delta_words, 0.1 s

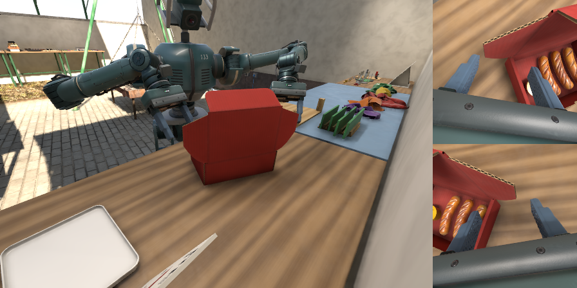R -88 220 494, 49 77 -40, -63 0 -77, 72. L 236 219 618, -10 76 -64, -99 1 16, 72. Base. Camera 398, 2 46 89, 100 -3 0

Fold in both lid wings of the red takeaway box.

R right 7 near 4 tipaway 0 L near 7 B500500500
